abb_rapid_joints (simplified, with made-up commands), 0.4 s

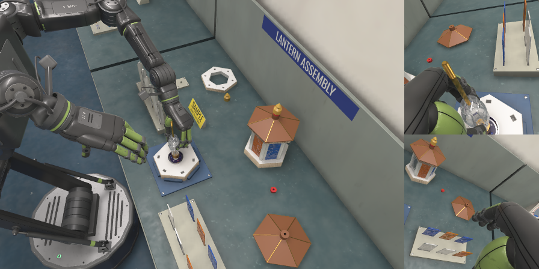R joints 1 126 22 123 107 -60 46, 399 -286 1201, 0 0 -100, 100 0 0, 96, tips 15 -12 123, 21 106 124, 4 106 125, -13 107 122, -28 104 102. L joints 86 20 -108 81 98 -29 20, 512 -53 895, -24 -26 -93, -74 68 1, 29, tips 15 -24 124, 23 -69 126, 6 -69 125, -10 -43 56, -22 -42 51. Torso joints 444. Base. Camera 546 -664 1731, 6 60 -80, 100 -10 0
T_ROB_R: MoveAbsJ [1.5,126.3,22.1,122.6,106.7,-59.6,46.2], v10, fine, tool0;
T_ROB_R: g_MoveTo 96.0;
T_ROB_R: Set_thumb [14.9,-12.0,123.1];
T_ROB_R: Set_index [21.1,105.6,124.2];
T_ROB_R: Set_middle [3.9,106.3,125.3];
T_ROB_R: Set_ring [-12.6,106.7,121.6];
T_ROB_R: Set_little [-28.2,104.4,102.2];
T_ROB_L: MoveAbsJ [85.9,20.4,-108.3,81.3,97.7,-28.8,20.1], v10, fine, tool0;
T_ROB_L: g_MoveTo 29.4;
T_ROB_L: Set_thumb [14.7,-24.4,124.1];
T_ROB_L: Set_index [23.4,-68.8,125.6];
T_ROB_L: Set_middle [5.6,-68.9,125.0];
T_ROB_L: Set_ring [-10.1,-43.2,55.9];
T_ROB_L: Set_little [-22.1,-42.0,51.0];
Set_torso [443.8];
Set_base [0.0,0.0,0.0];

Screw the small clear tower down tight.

T_ROB_L: MoveAbsJ [72.6,13.2,-83.7,60.4,109.1,-58.1,-26.8], v300, fine, tool0;
T_ROB_L: g_MoveTo 14.7;
T_ROB_L: Set_thumb [15.2,-34.6,122.1];
T_ROB_L: Set_index [23.4,-61.8,123.6];
T_ROB_L: Set_middle [6.6,-64.3,123.5];
T_ROB_L: Set_ring [-10.0,-42.8,55.8];
T_ROB_L: Set_little [-21.5,-41.7,51.1];
Set_base [-0.1,0.1,0.0];
